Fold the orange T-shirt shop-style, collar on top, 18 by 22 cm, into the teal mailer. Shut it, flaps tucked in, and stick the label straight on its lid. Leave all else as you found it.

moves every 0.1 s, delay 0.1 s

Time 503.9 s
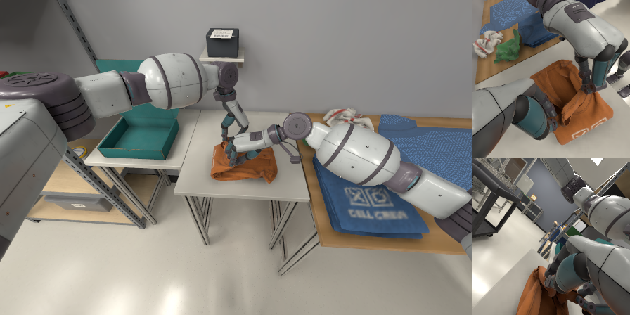C548 R501622355462592512408462495000t521547654i530565656m505560655e635590286 L494623387457590488410457504001t522452652i530431653m506430653e410547327 E500548

R505500500 L506500500500500501500
R511501500500499502500 L510501500500500502500
R515501500500499503500e509500490 L514501500500501503500
R519502500499500505500e511501486 L518501501501501503500
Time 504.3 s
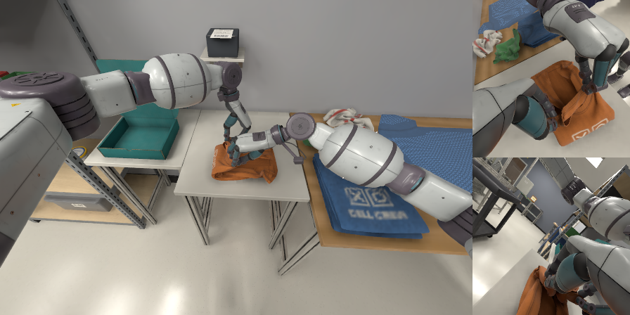C548 R504622355459591512409460494000t521547654i530565656m505560655e636591285 L497623387456589488410456504001t522452652i530431653m506430653e412547328 E500548

R520501500499500505500 L521500500501501504500
R523502500499499505500 L522501500501501504500
R524502500499499505500 L523501500501501504500
R524503500499499505500 L524502501501500504500e527496506
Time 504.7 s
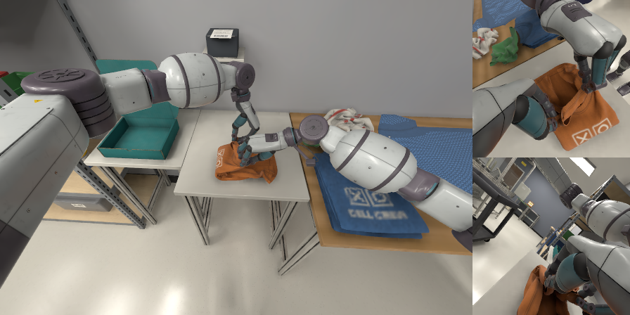C548 R512623355453588511412453494000t521547654i530565656m505560655e640592278 L505624388451587490413451505001t522452652i530431653m506430653e421547331 E500548

R523502500499499504500 L523501501501500504500e527495506
R521502501499500504500 L522501500501501503500e525497505
R519503500499500503500 L520502500501501503500
R518502500500500502500 L518502501
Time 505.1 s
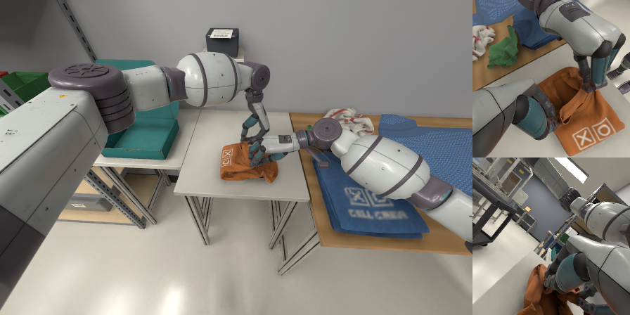C548 R521623355447585509415448494000t521547654i530565656m505560655e644593272 L514624388446584491416447505001t522452652i530431653m506430653e431545333 E500548

R518503500 L517503501500500502500
R518503501500499501500e506497492 L518503500500500502500
R518504500500499502500e506497492 L519504500500501503500
R518504500 L519504500
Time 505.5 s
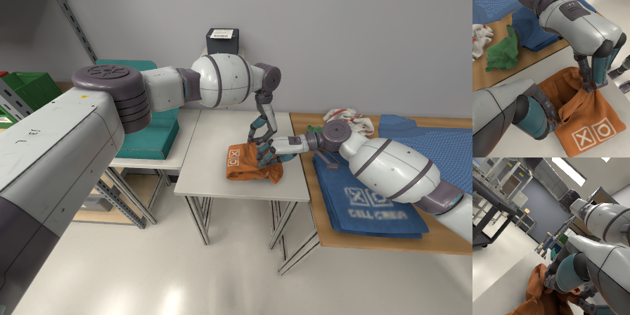C548 R528625355446583509416446493000t521547654i530565656m505560655e646593268 L522625388444582491417444505001t522452652i530431653m506430653e441546334 E500548

R518505500499500501500 L518504501500500502500
R518503500499500501500 L518503501501500502500
R517505500500500501500 L518504500501500502500
R516505501500500501500 L516504500500501502500
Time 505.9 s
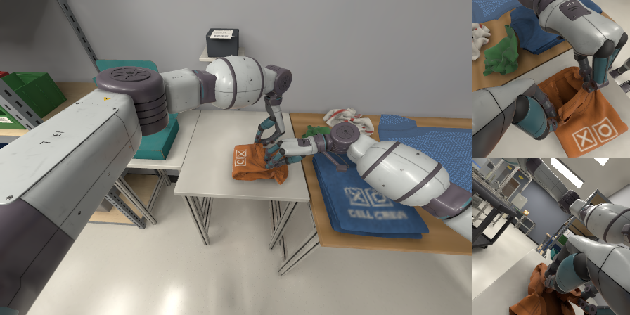C549 R536626355444582509417444494000t521547654i530565656m505560655e649593264 L529627388441580491419441506001t522452652i530431653m506430653e450547334 E500548

R514504500 L514503501500501502500
R512503500 L512503501e518499500
R510503500500500501500 L510503500501500501500
R507502500 L507502500501500501500
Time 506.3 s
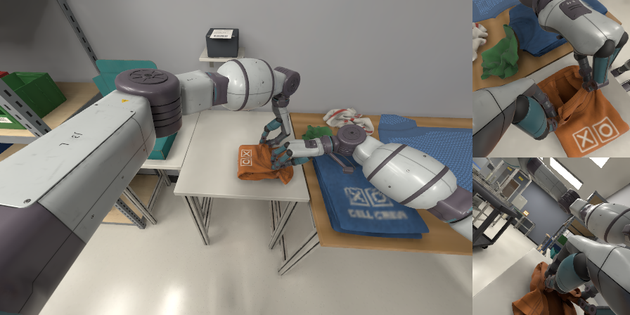C549 R541628355443582509418444494000t521547654i530565656m505560655e650593261 L535628389439579492421440506001t522452652i530431653m506430653e458548333 E500548

R504502500 L504502500
hold
L501500500
R500500500
hold
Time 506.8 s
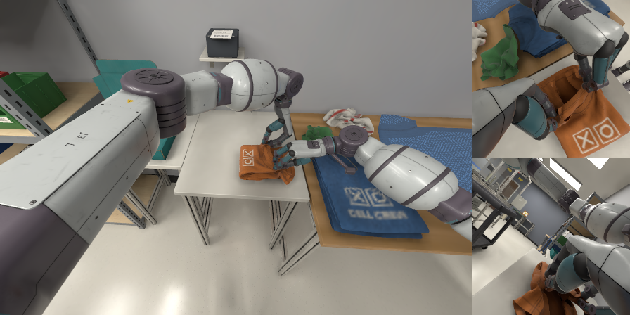C549 R543628355442581509418443494000t521547654i530565656m505560655e650593260 L536629389439579492421439506001t522452652i530431653m506430653e461548333 E500548

hold
L500500500499500500500
hold
R499500500
hold
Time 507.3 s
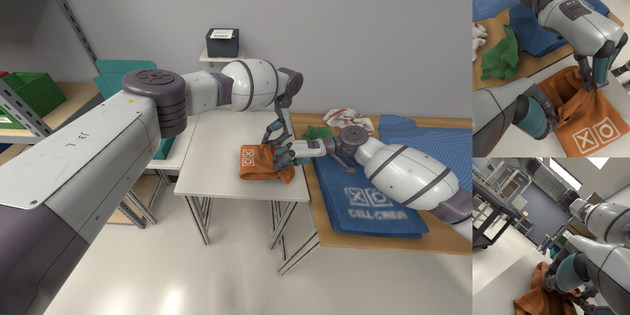C548 R543628355443581509418443494000t521547654i530565656m505560655e650593260 L536629389439579491421439506001t522452652i530431653m506430653e461548333 E500548

hold
hold
R500498500 L500499500
R500496500500500499500 L500497500
R500493500 L501494500500500499500
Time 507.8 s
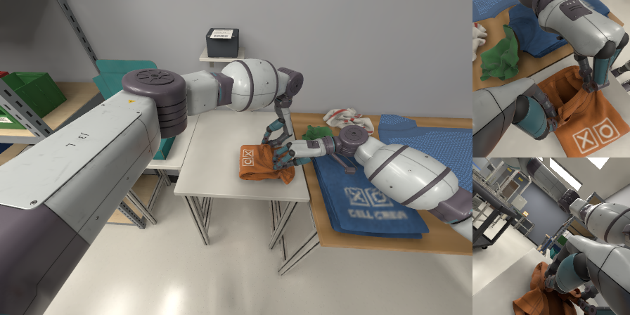C548 R543628355443581508418443494000t521547654i530565656m505560655e650593260 L536629388439579491421439506001t522452652i530431653m506430653e461548333 E500548

R500491499500500498500e505491502 L501492500500500498500
R501488499500500498500e506489502 L501490500500500497500
R501485499500500497500 L500488500500499497500
R501483500500501497500 L500485501500499496500
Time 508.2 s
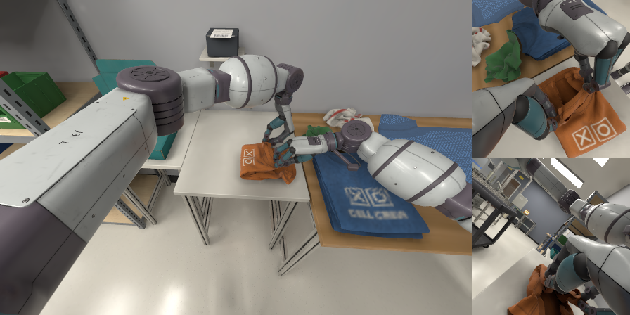C548 R543624355445583509417445494000t521547654i530565656m505560655e652590261 L537625388441580491419441506001t522452652i530431653m506430653e460547333 E500548

R500482500500501497500 L501485500500499496500
R500482499500500497500 L502485500500500496500
R500481499500500497500 L502485500500500496500e492491501
R501482500500500496500 L501485500500499496500
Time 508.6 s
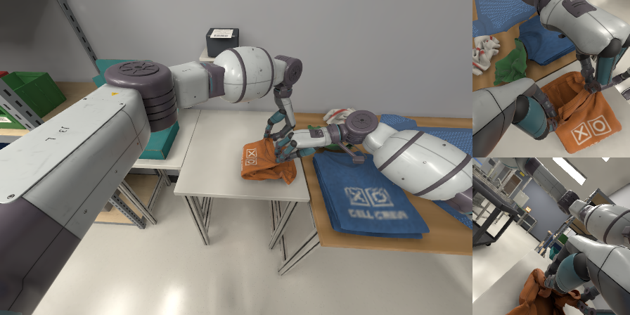C548 R543616355449586509414449494000t521547654i530565656m505560655e654585262 L538619388446584491416446505001t522452652i530431653m506430653e456545334 E500548

R501482499500500496500 L501485500500499496500
R500482499500500497500 L501486500500500496500
R500484499500500498500 L501487500500500497500
R500487500500500498500e503489503 L501489500500500498500
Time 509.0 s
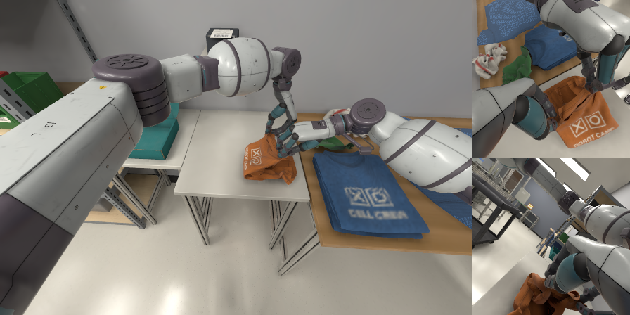C548 R544609355453588509411454494000t521547654i530565656m505560655e655581264 L539613388451586491413451505001t522452652i530431653m506430653e452542334 E500548

R500489500500500498500e503490503 L501491500500499498500
R500491500 L500494500
R500495500500500499500 L500497500499500499500
hold
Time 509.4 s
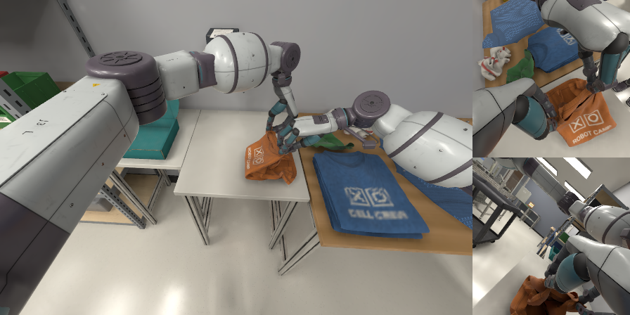C548 R544605354456589509410456494000t521547654i530565656m505560655e656578265 L539609388453588491412453504001t522452652i530431653m506430653e450540334 E500548

L501499500
hold
hold
hold
hold
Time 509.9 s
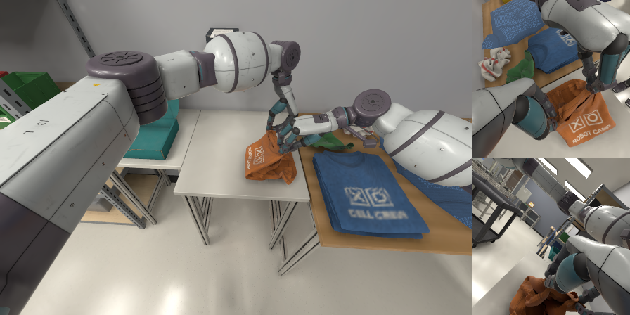C548 R544605355456589510410456494000t521547654i530565656m505560655e656577265 L539609388453588490412453505001t522452652i530431653m506430653e451540334 E500548

L499500500
hold
L499500500
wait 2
R501498499 L500499500
R501496499500500499500 L501496500500500499500
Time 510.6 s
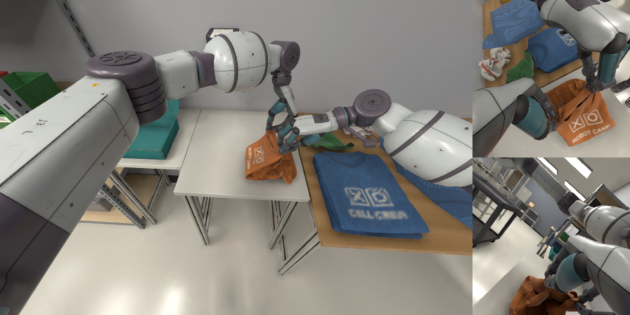C548 R544605355456589510410456494000t521547654i530565656m505560655e656577265 L539609388453588490412453505001t522452652i530431653m506430653e450540334 E500548

R501493500 L501493500
R501491500500501498500 L502491500
R502491500 L502491500500500499500
R503490500500500498500 L503491500
